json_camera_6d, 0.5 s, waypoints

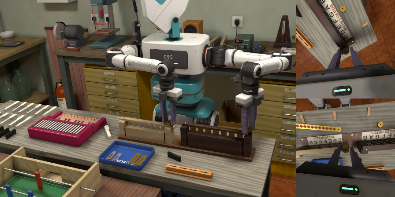R 95 104 1669, 8 91 41, 78 20 -59, 38. L 414 126 1517, 7 91 41, 75 -32 58, 38. Base. Camera 906, -8 -91 -41
{"right": {"position": [0.095, 0.104, 1.669], "rotation": [0.618, -0.367, 0.695, 0.783, 0.202, -0.589], "gripper": 0.038}, "left": {"position": [0.414, 0.126, 1.517], "rotation": [-0.656, -0.263, 0.707, 0.751, -0.320, 0.578], "gripper": 0.038}, "base": [0.000, 0.000, 0.000]}

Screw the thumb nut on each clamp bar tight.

{"right": {"position": [0.095, 0.104, 1.669], "rotation": [-0.421, -0.346, 0.838, 0.904, -0.237, 0.357], "gripper": 0.039}, "left": {"position": [0.415, 0.125, 1.517], "rotation": [-0.967, 0.165, -0.193, -0.243, -0.382, 0.892], "gripper": 0.038}, "base": [0.000, 0.000, 0.000]}
